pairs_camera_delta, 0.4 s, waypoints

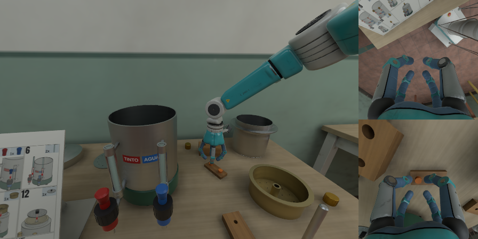R 134 157 557, 0 94 35, -20 35 -92, 36, tips 0 -25 123, 25 0 123, 0 24 123, -24 0 123. L -445 71 -9, 1 94 35, 91 -16 39, 30, tips 0 22 123, 22 0 123, 0 -22 123, -22 0 123. Base. Camera 396, 0 -93 -35

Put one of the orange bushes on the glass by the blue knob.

R: position x=-1 y=+24 z=+9 grip=-13 thumb thumb_x=+0 thumb_y=+7 thumb_z=+0 index index_x=-9 index_y=+0 index_z=+0 middle middle_x=+0 middle_y=-8 middle_z=+0 ring ring_x=+8 ring_y=+0 ring_z=+0 | L: position x=+0 y=+0 z=+0 grip=+1 thumb thumb_x=+0 thumb_y=+0 thumb_z=+0 index index_x=+0 index_y=+0 index_z=+0 ring ring_x=+0 ring_y=+0 ring_z=+0 | base forward=+0 left=+0 turn_left=+0.0
